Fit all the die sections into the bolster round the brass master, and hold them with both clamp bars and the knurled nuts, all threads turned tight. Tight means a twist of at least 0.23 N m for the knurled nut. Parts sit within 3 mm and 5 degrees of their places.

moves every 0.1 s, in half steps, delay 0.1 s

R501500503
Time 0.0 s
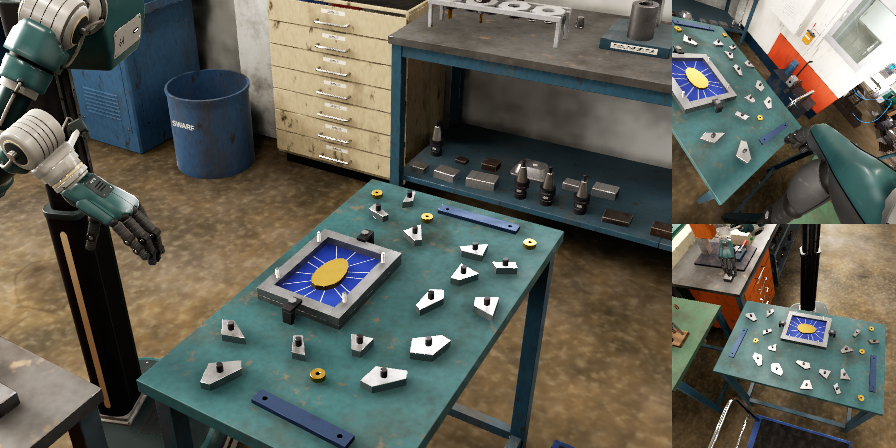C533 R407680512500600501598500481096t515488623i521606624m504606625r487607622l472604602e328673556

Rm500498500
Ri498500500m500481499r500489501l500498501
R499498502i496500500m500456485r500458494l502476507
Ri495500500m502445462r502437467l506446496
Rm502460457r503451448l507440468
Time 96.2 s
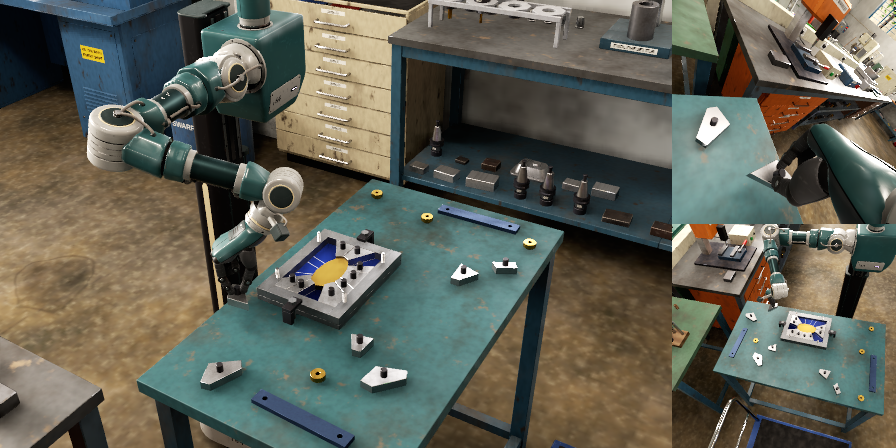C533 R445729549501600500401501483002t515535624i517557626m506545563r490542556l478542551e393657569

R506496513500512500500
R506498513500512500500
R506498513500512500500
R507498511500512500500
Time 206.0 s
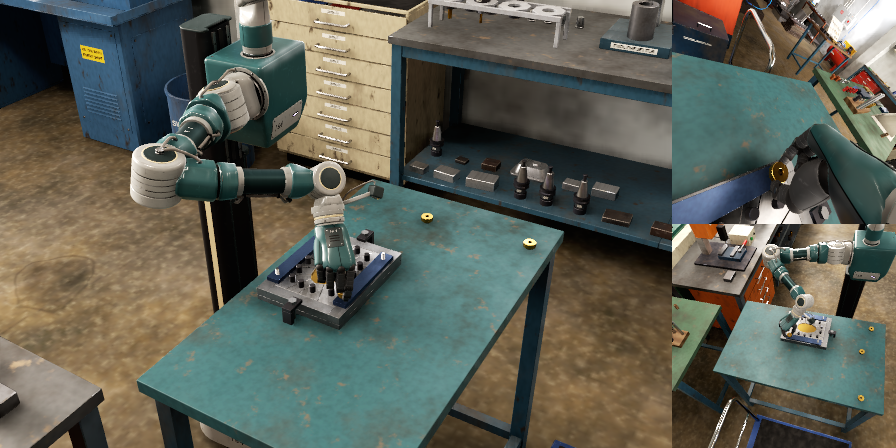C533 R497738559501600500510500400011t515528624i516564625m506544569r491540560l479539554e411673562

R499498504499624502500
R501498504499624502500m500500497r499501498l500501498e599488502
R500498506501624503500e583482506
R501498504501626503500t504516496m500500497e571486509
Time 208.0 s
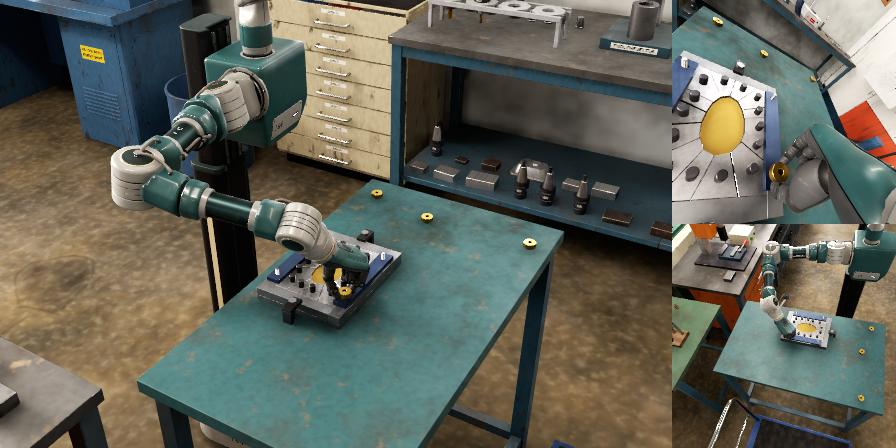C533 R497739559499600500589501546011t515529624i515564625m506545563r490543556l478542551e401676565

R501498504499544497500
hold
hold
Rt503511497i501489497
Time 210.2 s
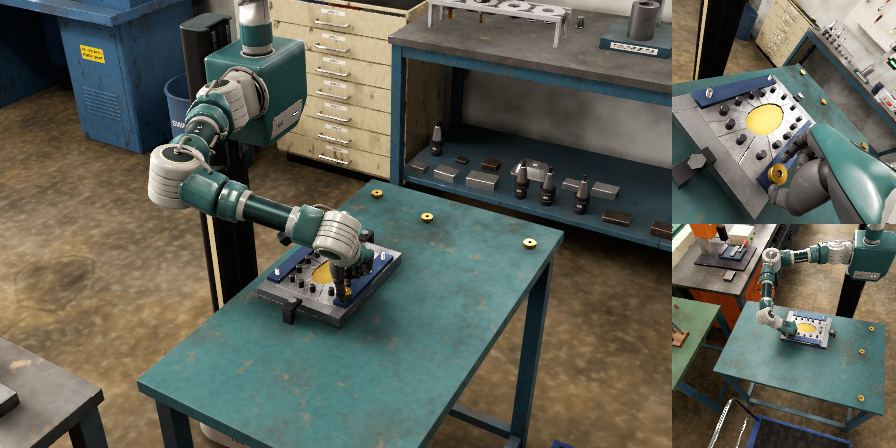C533 R497738559500600499512501599020t515523624i515571626m506544568r490541561l478541554e423672561

R497500503499376502500m500500502r500500502l500500502
R497500503499374502500m500500502r500500502e576486508
R497500503497374501500l500500502
R497498501497376501500m500500502r500499501
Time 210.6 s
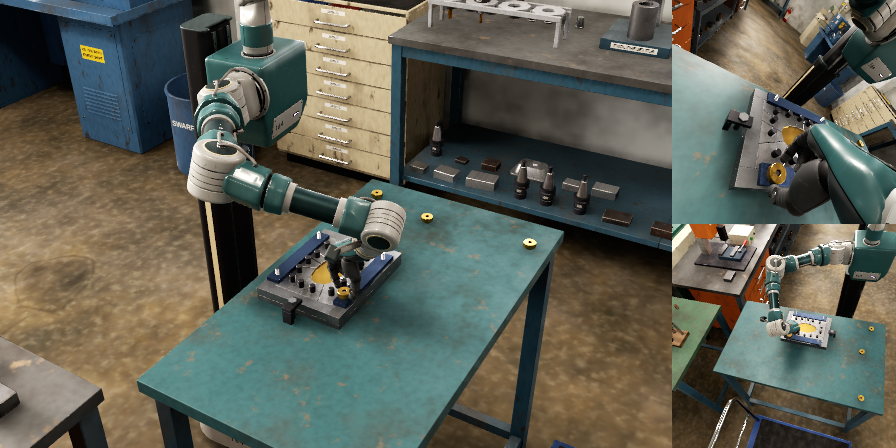C533 R497738559501600500431501572020t515523624i515571626m506544571r490541564l478540557e440670561

R496498501497376501500m500500502r500499501l500500501
R497498501497376501500
R497498501498376499500r500499501e487484500
R498500499498376499500l501499501
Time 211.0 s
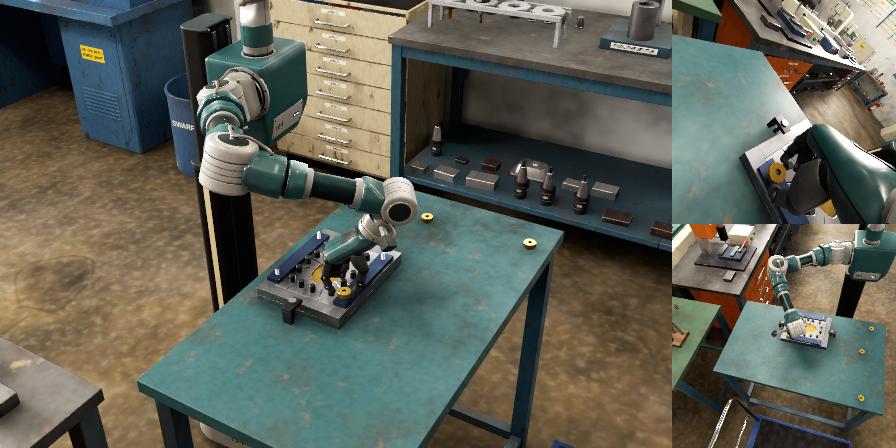C533 R496738559500600500402500482019t515523624i515571626m507544574r490541565l478540559e443666562

R498498499498376499500
R499498502498378499500e436494496
R499498502500378500500
R499500502500376500500
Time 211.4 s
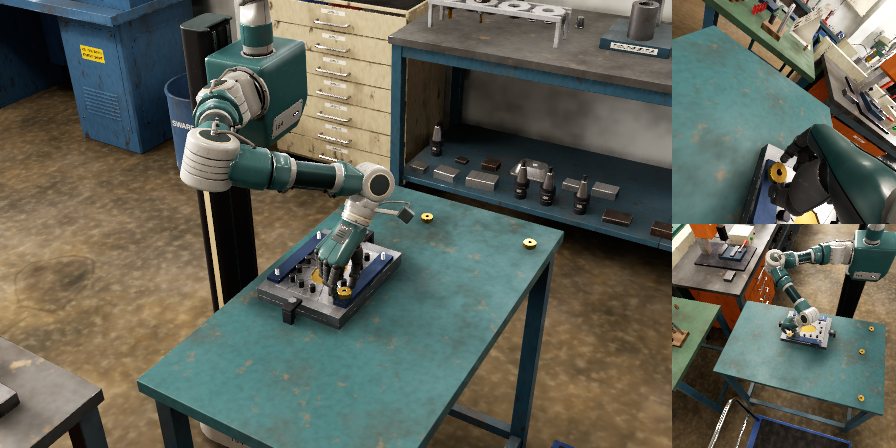C533 R496738559501600500442500418019t515523624i515571626m507544574r490540566l479539560e434665561

R497500501501376498500
R499498502501378498500
R499498502499384497500
R499500502499390497500
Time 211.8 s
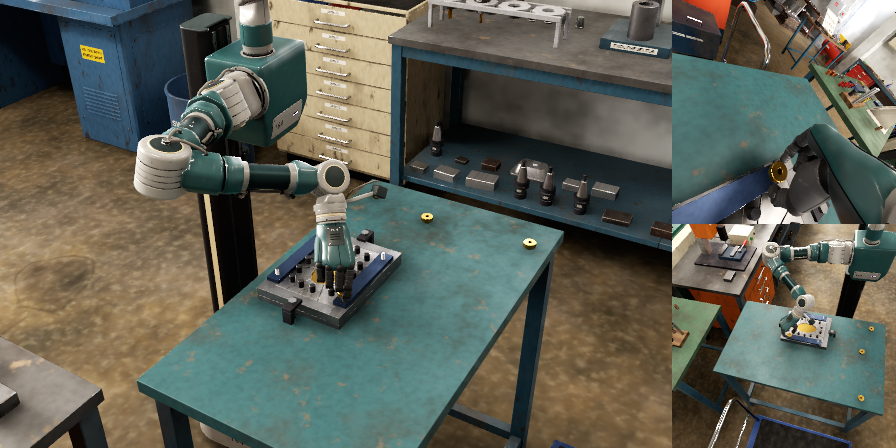C533 R496738559499600500535500406019t515523624i515571626m507544574r490540566l479539560e405672564

R499500502501398498500
R500500500501408498500
R501502498501416496500
R501502498501434496500
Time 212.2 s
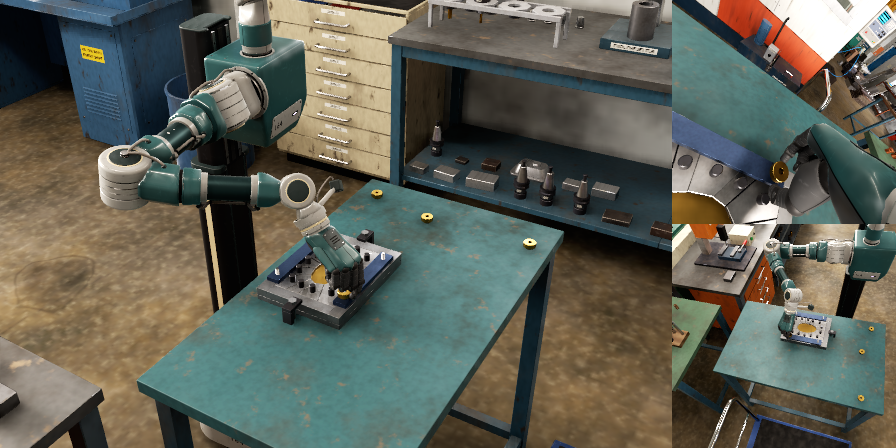C533 R496738560499600499584501445019t515523624i515571626m507544574r490540566l479539560e393677568

R500498500501464496500
hold
hold
R499500502
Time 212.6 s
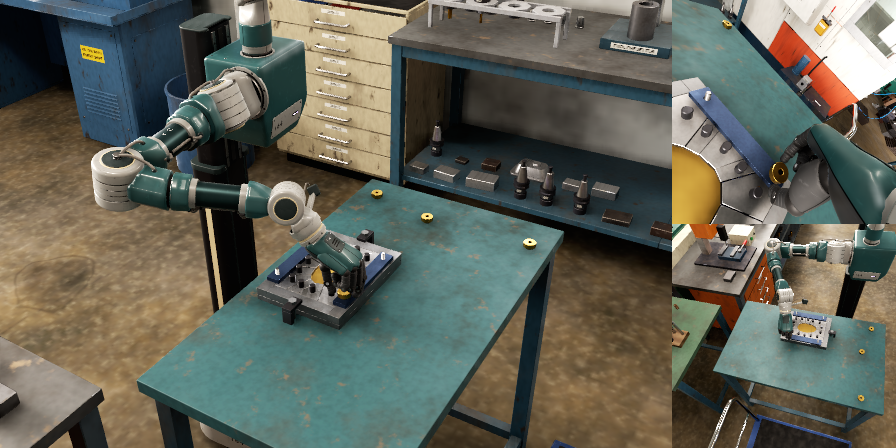C533 R497738559501600499596499473019t515523624i515571626m507544574r490540566l479539560e391679570

Rt500504500i500494500
R499502502500502500500
R499500502500508500500t500504500i500493499
R499500504500518500500t500504500i500498499
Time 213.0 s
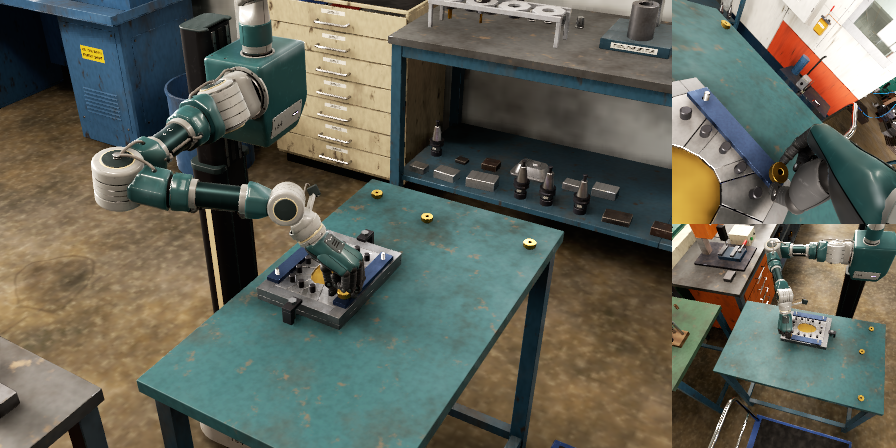C533 R497739559501600500596499472014t515526624i515567626m507544574r490540566l479539560e391679570

R499500504499536502500t500502500i500495499
R499500504499558502500t501508498i502490497m500500498r500501498l500500498
R499498504500576500500t502512497i503484496m500500497r500500497
R499498504500590500500t502515495i503482494m500500497r500500497l501500497
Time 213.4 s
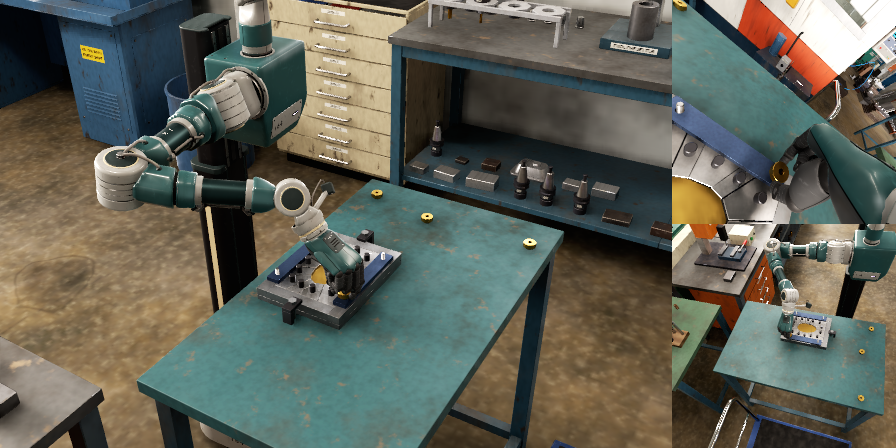C533 R497739559500600500583500444011t515528624i515565625m507544573r490540565l479539559e392678569

R499498504499602502500i502482495m500500497r500500497
R499498504499612502500m500500497r500500497l501501498
R499498504499618502500m500500497r500500497l500500498
R498498506499622502500t502515496m500500497r500500497l500500498
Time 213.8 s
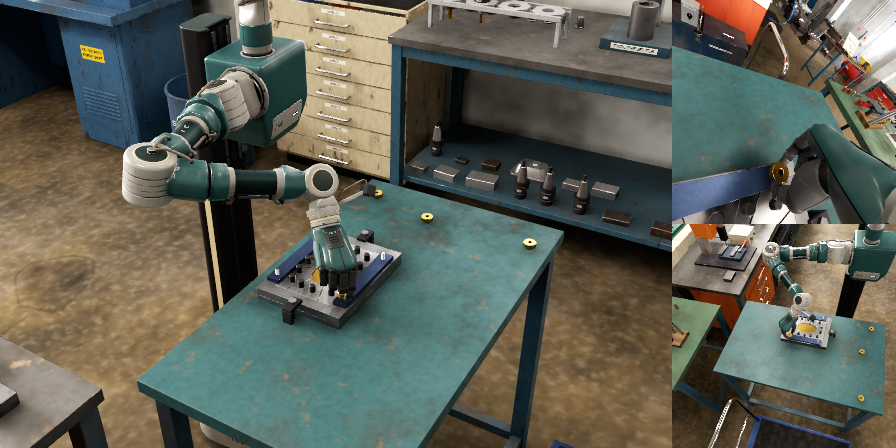C533 R497739559501600500514500401011t515528624i515564625m507544569r491540561l479540555e413672562

R498498506499624504500e621480488
R498498506499626504500m500500497r500501497l500501498
R500498506501626503500e597492503
R500500506502624501500t503516496m500500497l500501498e578480507
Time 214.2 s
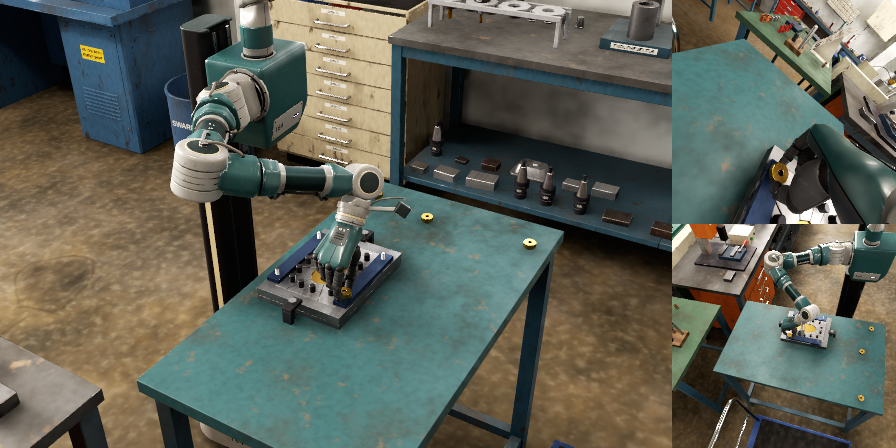C533 R496739559501600499441500419011t515528624i515563625m507544566r491540558l479540553e431670561

R500498506502624501500m500501498r499501499e562472510
R501498504499624502500
R502498505499624502500e528508504
R501498504500622500500r500501499l500501499
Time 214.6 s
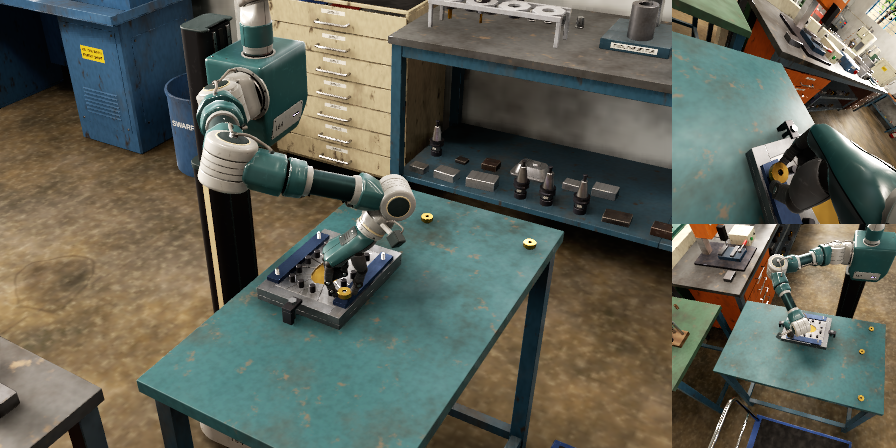C533 R496739559500600499400500494011t516528624i515563625m507545563r490541557l479541552e444666562

R501498503500622500500
R501498503500622500500
R501498503500624500500e456512493
R499498502500624500500t501514496i502485495m500500499r500501500
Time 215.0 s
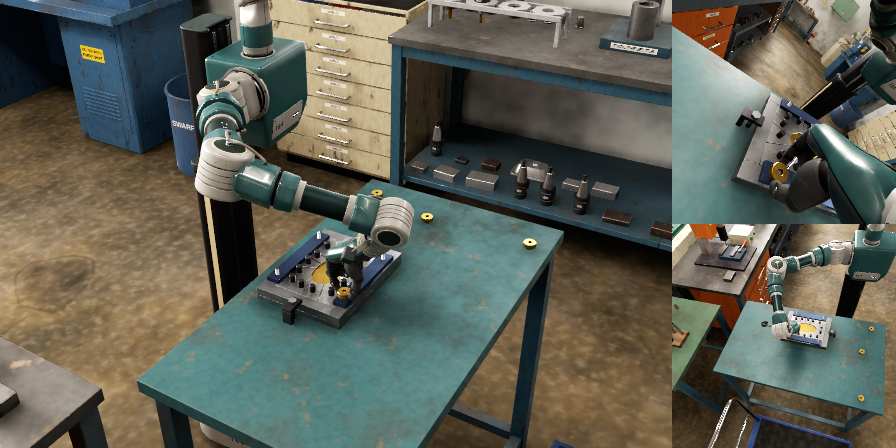C533 R497739559499600499431500573011t516528624i515563625m507545563r490542556l478542551e442670562

R499498502498624499500t500509498i501491497
R499498502498622499500t500506498i501493498
R499498502499622497500t501508498i501491498
R499498502501624498500t502510497i502489497
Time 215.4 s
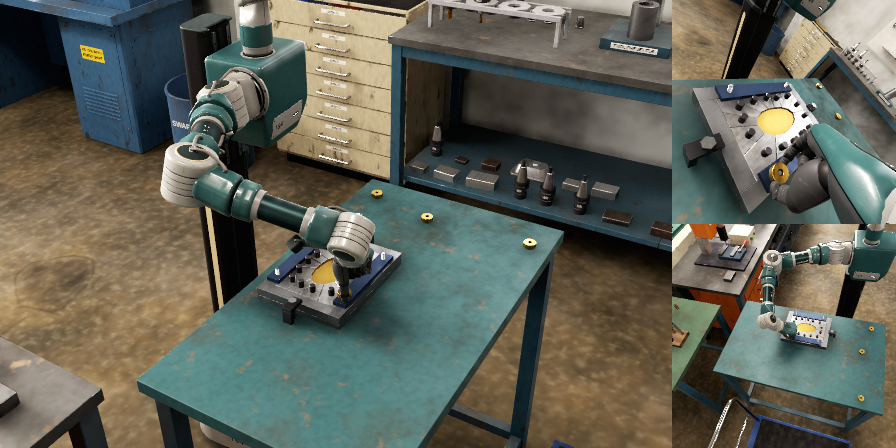C533 R497739559499600499512501599012t515527624i515564625m507545562r490543556l478542551e426672561

R497498501500624500500t502513497i502488496
R497500501500618500500t502514497i502486496
R497500501498606499500t503516496i502485495
R497498503498596499500i502484495
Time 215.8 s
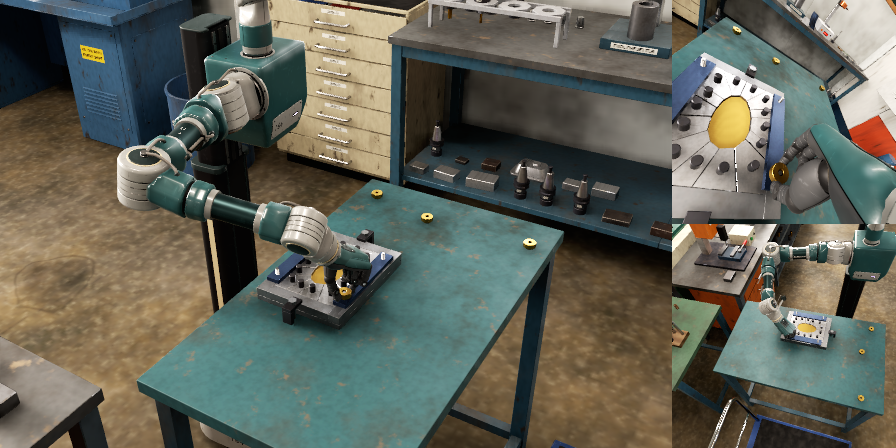C533 R497739559499600500583501556011t514528624i515564625m507545562r490543556l478542551e404675564

R499498504498570499500
R499498504499534497500
R499498504498508499500
Rt503511497i502489497
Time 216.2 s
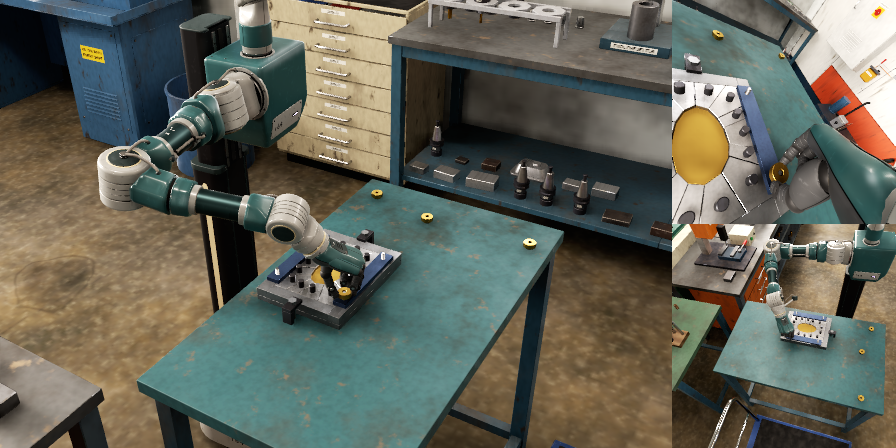C533 R497739559501600501598499519011t515528624i515564625m507545562r490543556l478542551e394677568

Rt502506498i501493498
R499498504498492499500t501503499i500497499
R499496504500480500500t500501500i500499500
R499496504499456502500t500499500i500501500
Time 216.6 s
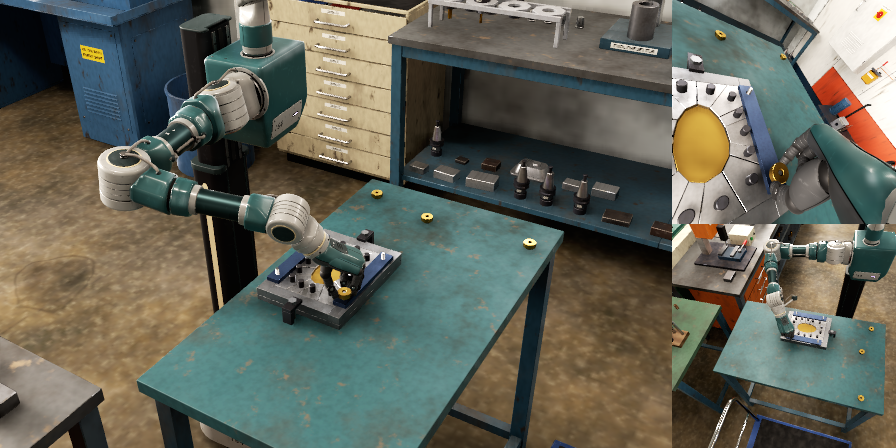C533 R497739559501600500597499523013t515527624i515565626m507545562r490543556l478542551e394677568

R499494504499428502500t500499500i500501500
R499494502500406500500t499498500i500501500
R501496503500390500500t500497500i501501499e592480474
R501498504501380498500t500496500i500504499m500499505r500498504l500499501
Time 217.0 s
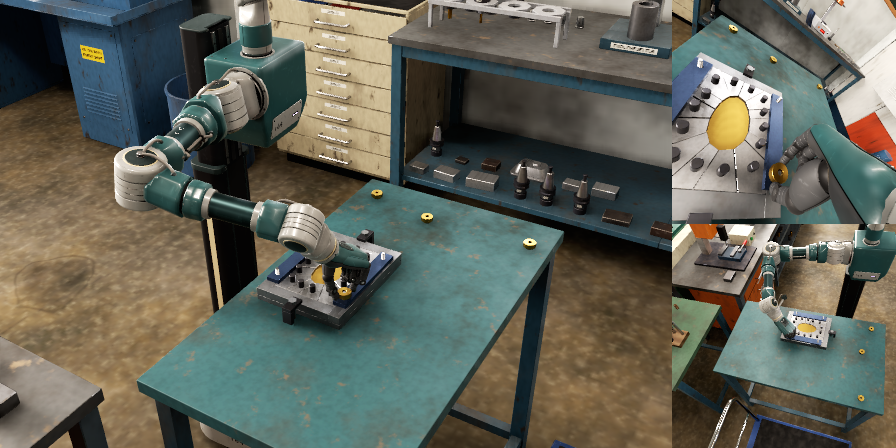C533 R497738559499600500573501569016t515525624i515567626m507545562r490543556l478542551e403676565

R501496504500376500500t500498500m500498507r500499504l501498505
R498500506500376500500i500502500m500498508r500497504l500498504e615486488
R499500504500376500500m499500506r500499505l501498504
R497498503499376502500m499501505r500499505l501498503
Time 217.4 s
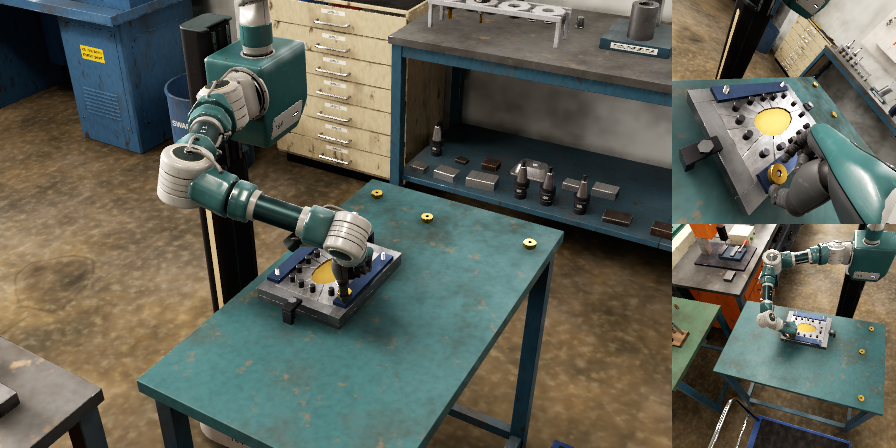C533 R497738559500600499494501600019t515523624i515571625m507542570r490540561l478540555e424672561

R497498503499376502500m500500502r500501503
R497500503497376501500m500500502r500500502l500500502e568488507
R497500503497376501500
R497500501497374501500m500501501r500500501
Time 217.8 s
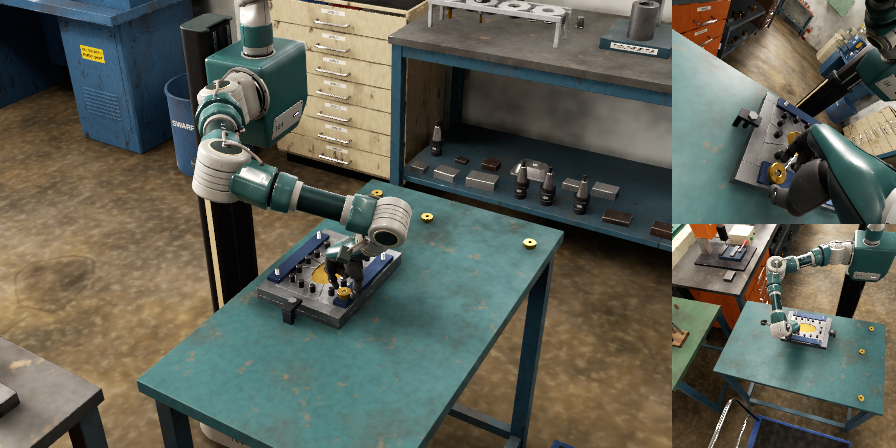C533 R497738559500600500420500560019t515523624i515571625m506543574r490540565l479538558e441670561

R497500501498374499500l500501501e511482504
R498498499498376499500
R497498501498376499500
R497498501498376499500
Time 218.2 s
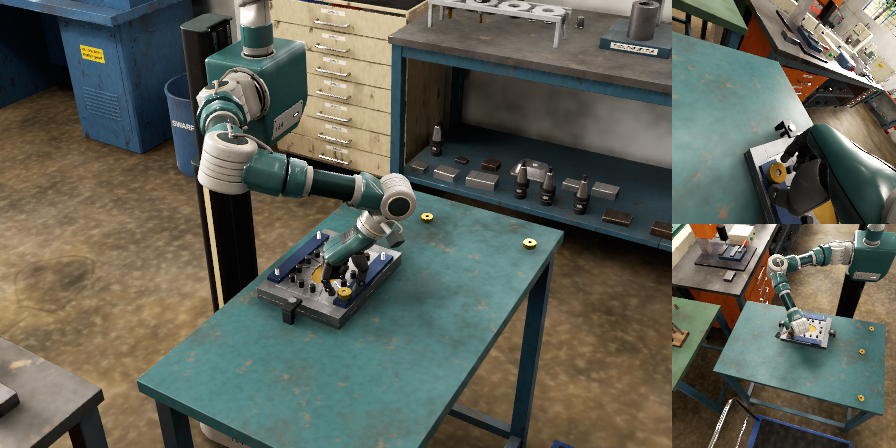C533 R496738559500600500406500465019t515523624i515571625m506544574r490540566l479539559e442666562

R497500501498376499500e446490496
R500500500498378499500
R499498502500378500500
R499500504501376498500
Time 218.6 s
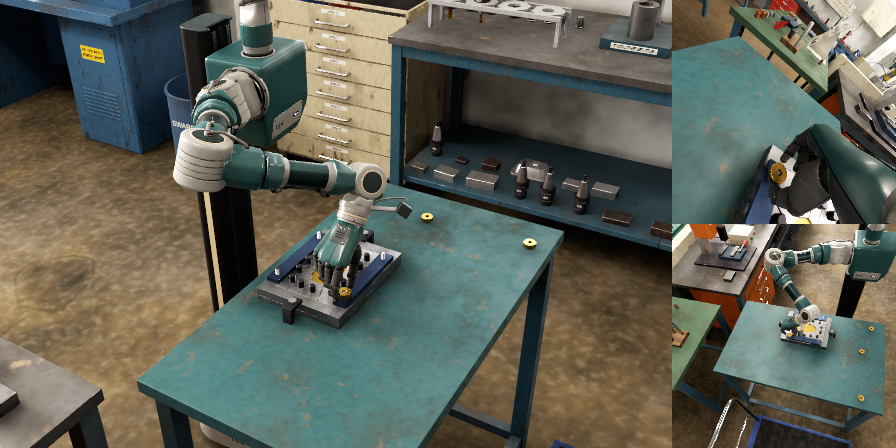C533 R496738559500600500457500410019t515523624i515571625m506544574r490540566l479539559e433665561

R499498502501376498500
R499498502501378498500
R500498500499386497500
R500500500499392497500
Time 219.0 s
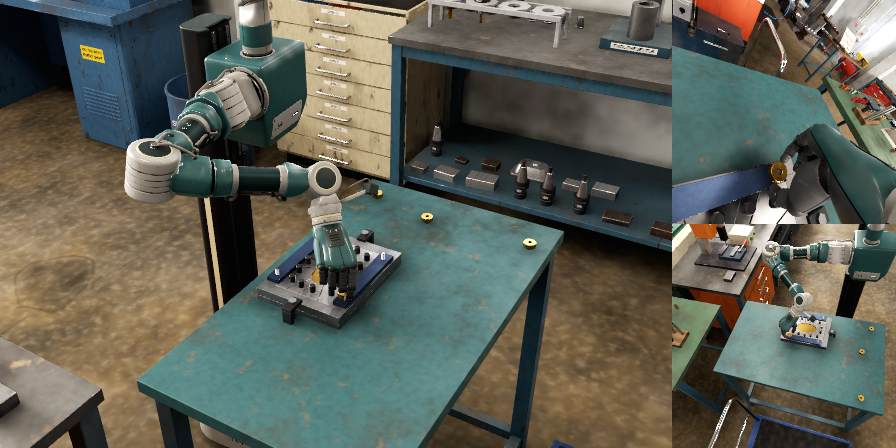C533 R496738559499600500541501409019t515523624i515571625m506544574r490540566l479539559e409671563

R499502502501402498500
R500502500501412496500
R500502500501418496500
R501500498501442496500
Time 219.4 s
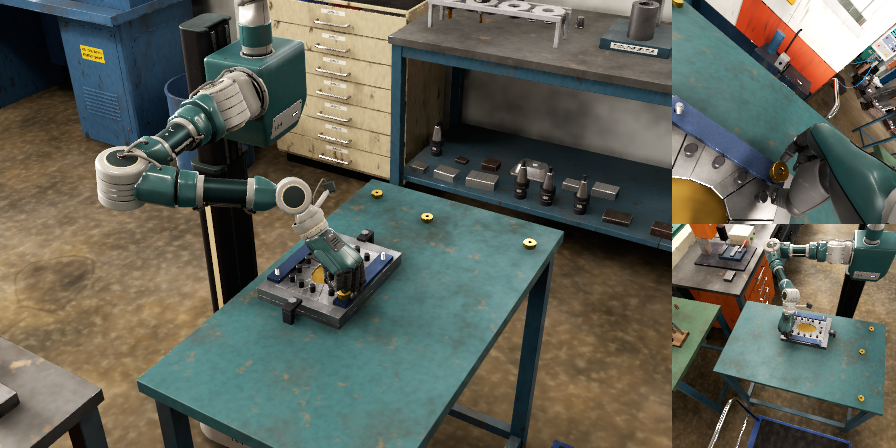C533 R497739559499600499589500455019t515523624i515571625m506544574r490540566l479539559e393678569

R500500500501474498500
R499500502501494498500
hold
R499498502
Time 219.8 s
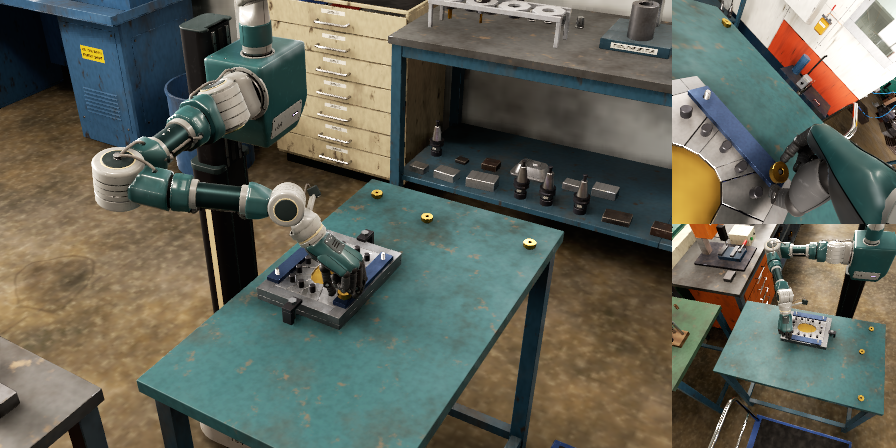C533 R497739559501600499596499473019t515523624i515571625m506544574r490540566l479539559e391679570

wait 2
Rt501503500i500497500
R501498504500504500500t501504500i500496500
R501498504500512500500t500504500
R499498502499526502500t500503500i500496500
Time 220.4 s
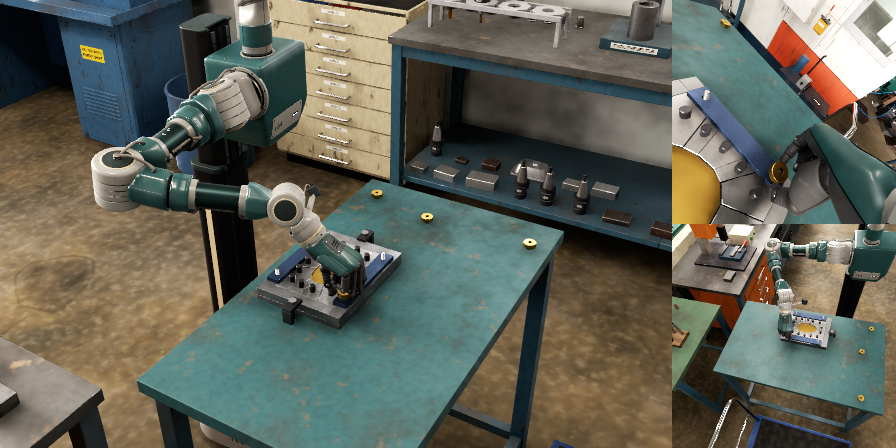C533 R497739559501600500596499471016t515525624i515569625m506544574r490540566l479539559e391679570

R499500502499550502500t500499500i500496500
R499500504499572502500t500499500i499500500
R499498504500586500500t500505499i500496499m500500499
R499498504498600499500t501510498i501491498m500500497r500500497l500500498
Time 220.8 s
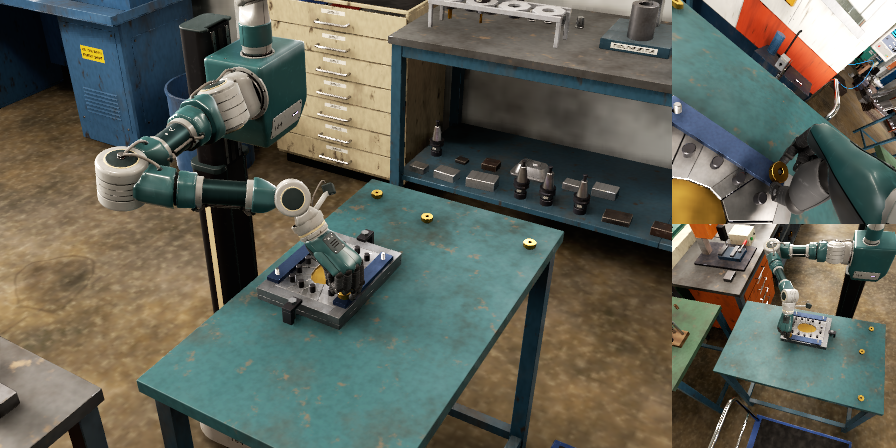C533 R497739559500600500577500437015t515526624i515567625m506544574r490540566l479539559e396677567

R499500504497610501500t501513497i502487496l501500497
R499500504499618502500m500500497r500500497
R499500504499622502500t502512497i502488496m500500497r500500497l501501497
R499500504499626502500t502513497m500500497
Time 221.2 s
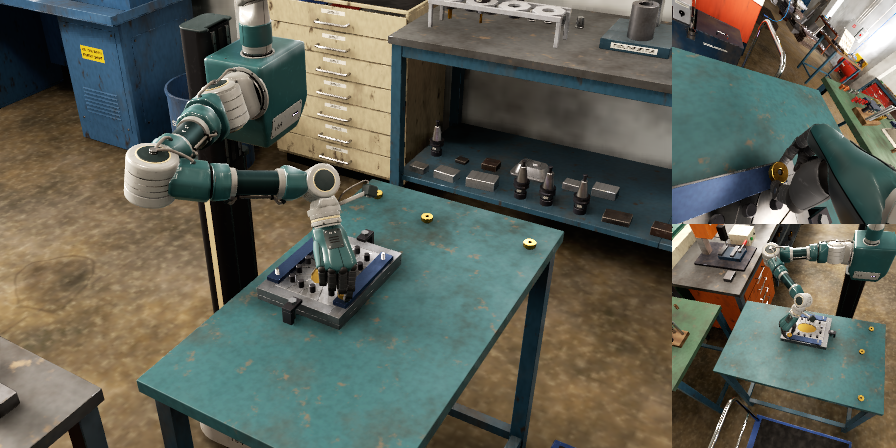C533 R497739559501600500510500401011t514528624i515565625m507544571r490540562l479539556e417672561

R501498504499626502500i501489497m500500497r500500497l500500498e613484494
R501498504499626502500m500500497r500500497l500500498
R501500504501626503500e589482506
R501500504501626503500m500500497r499501498l500501498e575472510
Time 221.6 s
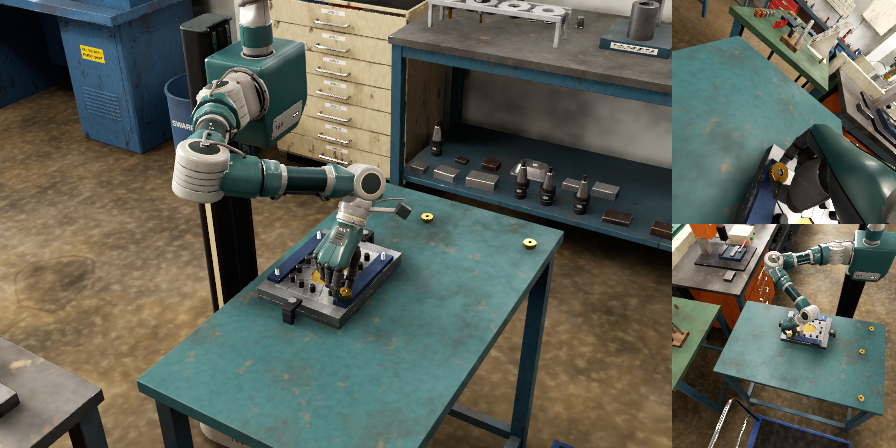C533 R497739559501600499430500429011t514529624i515565625m507544567r491540559l479540553e438669561

R501498504501626503500e556480509
R501498504502626501500
R501500504502628501500t503512497i502488497m500501498r500501499l500501499
R499500504500628500500
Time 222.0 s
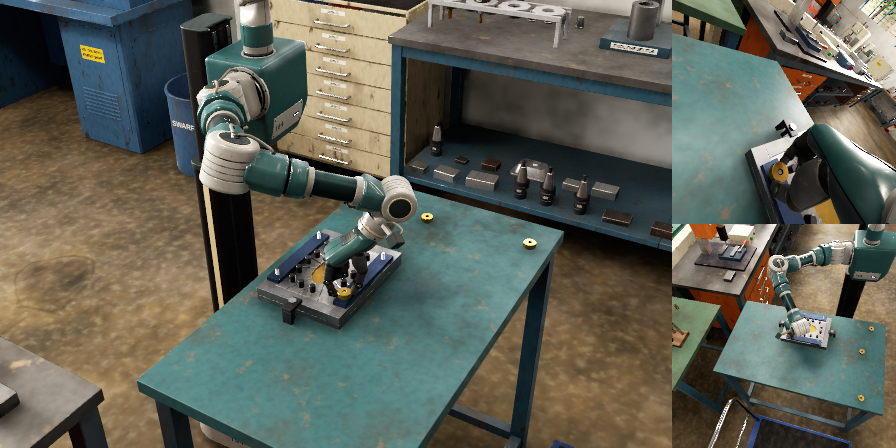C533 R497739559500600498400500499011t514529624i515565625m507544564r490541557l479541552e445667562

R501498503500626500500e474516495
R499498502500626500500r500501499
R499500502501626498500
R499500502501626498500
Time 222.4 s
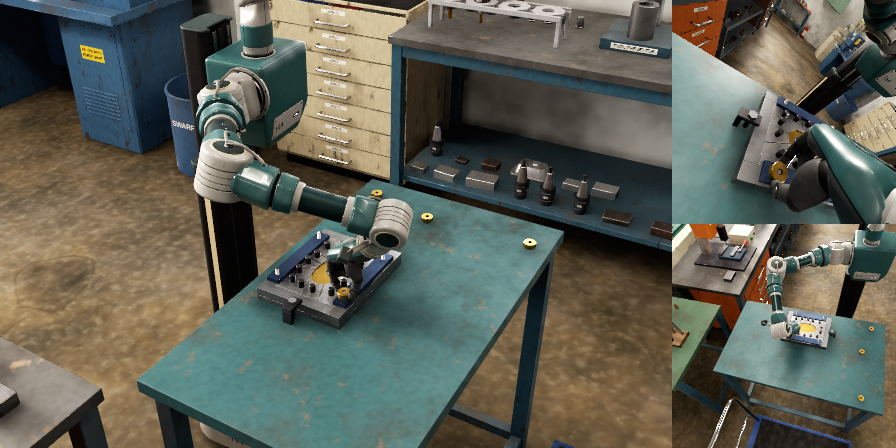C533 R497739559499600498436501577011t515529624i515565625m507545563r490542557l478542551e440671561

R499498502501626498500
R499498502501626498500
R499498502501622498500t506513497r500501500
R497498503501582498500
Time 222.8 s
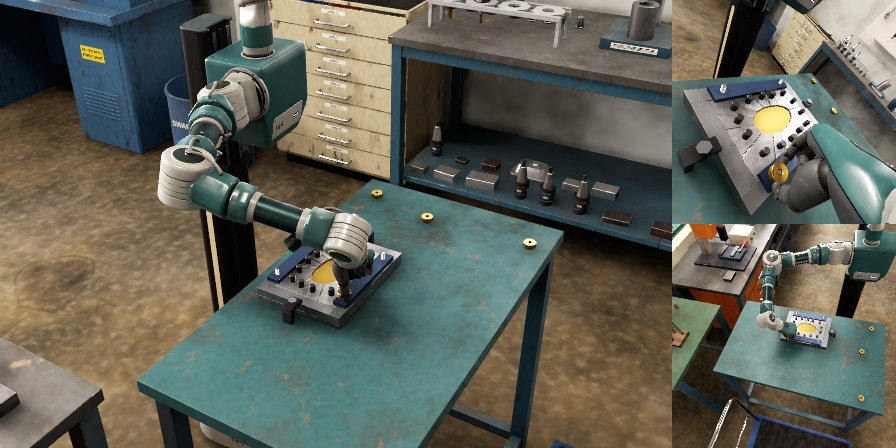C533 R497739559499600499530501595010t510529624i516564625m507545563r490542556l478542551e416674561

R494498504501536498500t510513497i501490497
hold
Rt513513497
R496498505
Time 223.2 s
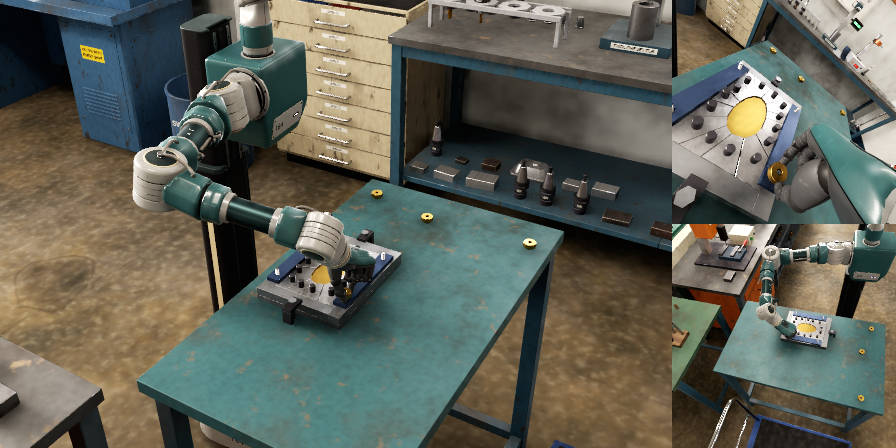C533 R497739559499600500553501585010t509529623i516563625m507545563r490543556l478542551e412675562

Rt511510498i501492498
R496498505500492500500t503504499i500497499
R494496504500480500500t499500500i500501500
R496494505500464500500t499499500i500501500
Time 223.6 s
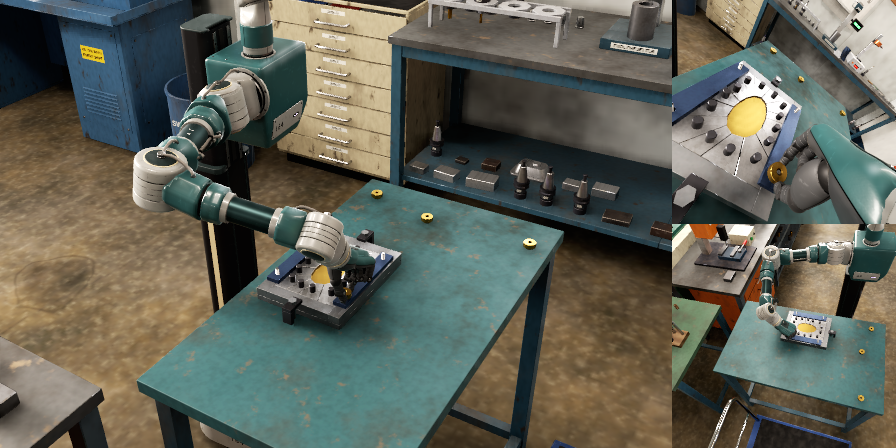C533 R497739559499600500552500585010t509529624i515564625m507545563r490543556l478542551e412675562

R496492505498450499500t500498500i500501500e550488492
R501494504498434499500t501498500i500501500
R501496503500424500500t501496500i500503500
R501504503500420500500
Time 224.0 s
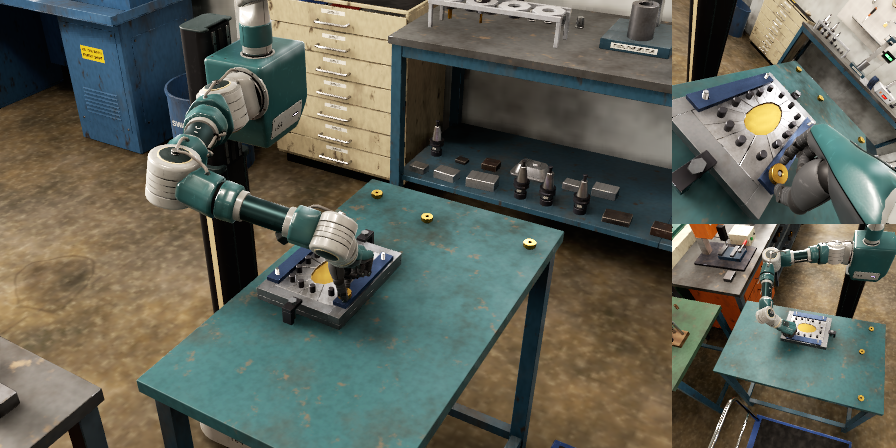C533 R496738559499600499521501598014t508527624i515567625m507545563r490543556l478542551e420673561

R499506502500424500500t502497500m500499503r500499502l500499501
R499504504500450500500t504499500i500501500m500499506r500497504l501497503
R499500504500480500500t505499501i500501500m500500506r500497505l500498505
Rm500500506r500499506l500499503
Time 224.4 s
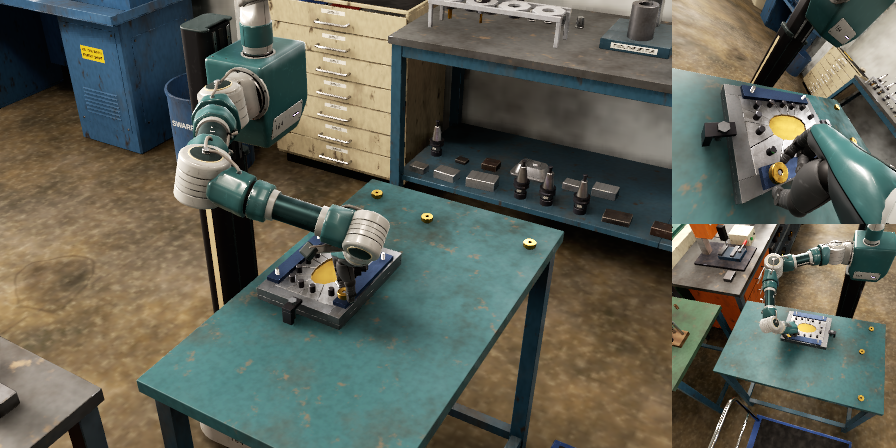C533 R497739559500600499472501596019t511523624i515569625m507544566r490542558l478540553e432673560

Rm499500505l500500502
Rt502503500i500498500m499500505r500500504l501500504
Rt501506500i500495500
Rt501506500
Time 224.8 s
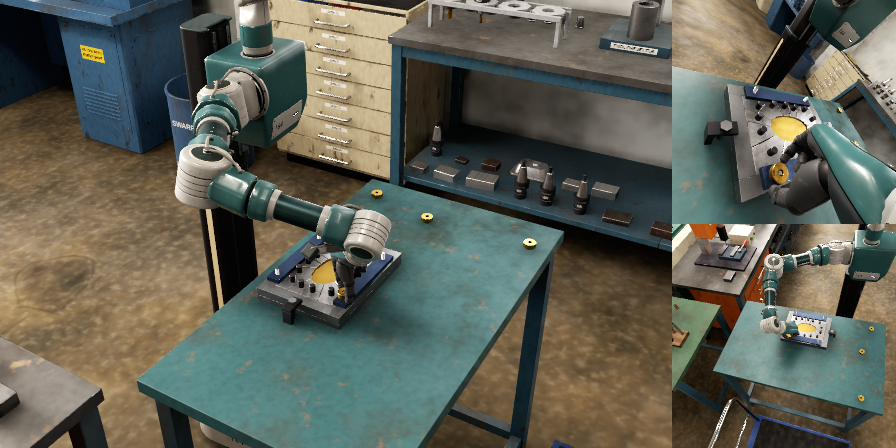C533 R497739559500600499471501596018t515524625i515570625m506544573r490540565l479539558e433673560

Rt500505500i500495500
Rt500500499i500495500
Rt500501500i500499500
Rt501514496i502487496m500500499r500500499l500500499
R499500502500508500500t503529490i504475490m500500497r500500497l500500497
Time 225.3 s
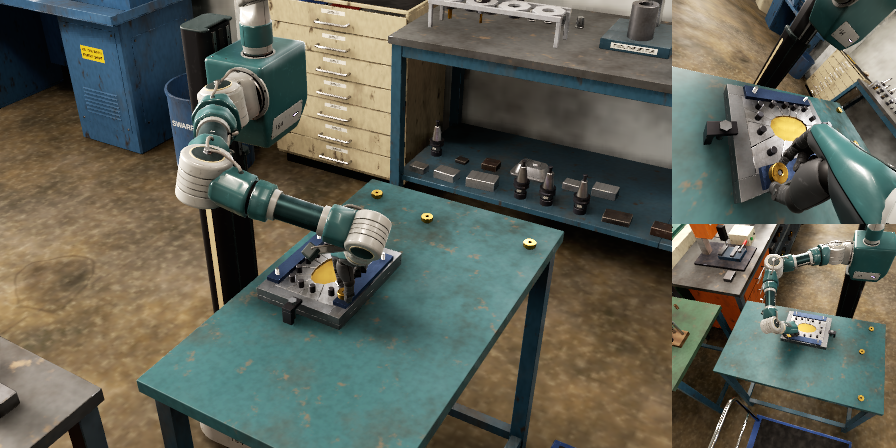C533 R497739559500600499471501596013t515526625i515565626m506544574r490540566l479539559e433673560

R499500502500518500500t504539483i506465483
R497498503500528500500i507466483m500500497r500500497l501500497
R497498503500536500500i507466483m500500497r500500497l501501498
R497498503500538500500t506537483m500500497r500500497l501501498
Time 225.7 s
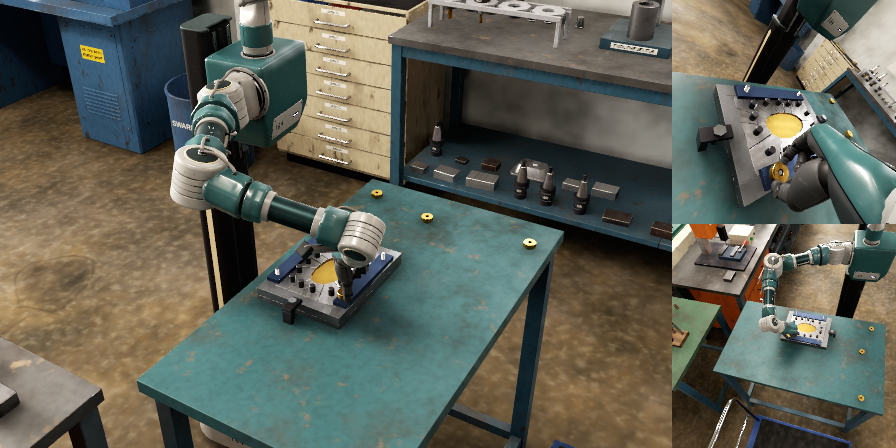C533 R497739559499600499485500599009t512529624i516563625m506544571r490540562l479539556e430673560

R497498503500538500500t509537483m500500497r500500497l500500498
R499498504498536499500
R499498504498532499500t512537483m500500497r500501497l500500498
R499498502500520500500
